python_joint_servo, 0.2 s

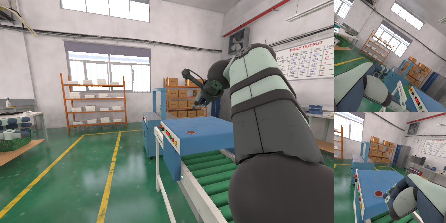R joints 157 -17 -67 55 -64 -28 98, 572 -266 1203, 60 24 -76, 61 -75 24, 0, tips 18 37 68, 14 40 105, 5 36 63, -8 34 55. L joints 144 67 94 111 51 4 30, 480 201 1188, 49 -87 -4, -87 -49 -8, 81, tips 13 10 103, 18 -89 104, 3 -89 105, -11 -90 102. Torso joints 476. Camera 141 -25 1268, 94 -28 -17, -29 -96 0
right.servo_j([2.740, -0.305, -1.171, 0.969, -1.123, -0.481, 1.705])
right.gripper.move(0.000)
right.move_thumb(0.018, 0.037, 0.068)
right.move_index(0.014, 0.040, 0.105)
right.move_middle(0.005, 0.036, 0.063)
right.move_ring(-0.008, 0.034, 0.055)
left.servo_j([2.509, 1.170, 1.649, 1.940, 0.895, 0.078, 0.524])
left.gripper.move(0.081)
left.move_thumb(0.013, 0.010, 0.103)
left.move_index(0.018, -0.089, 0.104)
left.move_middle(0.003, -0.089, 0.105)
left.move_ring(-0.011, -0.090, 0.102)
torso.move(0.476)

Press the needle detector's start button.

right.servo_j([2.672, -0.306, -1.095, 0.941, -0.999, -0.409, 1.489])
right.move_middle(0.005, 0.036, 0.064)
left.servo_j([2.508, 1.172, 1.649, 1.945, 0.893, 0.079, 0.525])
torso.move(0.477)
